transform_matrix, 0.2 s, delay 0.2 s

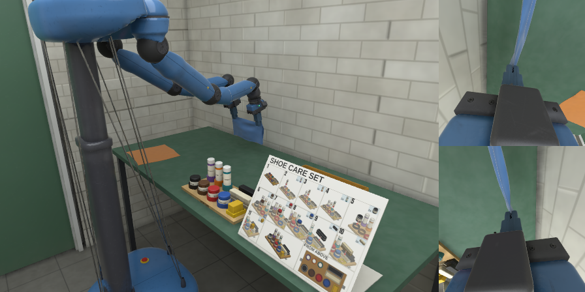R 731 -99 200, 22 -1 -97, 97 0 22, 2. L 732 104 201, 23 0 -97, -97 0 -23, 2. Base. Camera -475 -1321 680, 57 75 -33, 79 -61 -3
right matrix: 0.002 0.975 0.223 0.731 1.000 -0.001 -0.006 -0.099 -0.006 0.223 -0.975 0.200; gripper: 0.002
left matrix: 0.004 -0.974 0.225 0.732 -1.000 -0.003 0.003 0.104 -0.002 -0.225 -0.974 0.201; gripper: 0.002
base: 0.000 0.000 0.000

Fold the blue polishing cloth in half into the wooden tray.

right matrix: 0.002 0.975 0.222 0.731 1.000 -0.001 -0.005 -0.100 -0.005 0.222 -0.975 0.200; gripper: 0.000
left matrix: 0.004 -0.974 0.226 0.732 -1.000 -0.003 0.004 0.103 -0.003 -0.226 -0.974 0.201; gripper: 0.000
base: 0.001 -0.114 -0.001
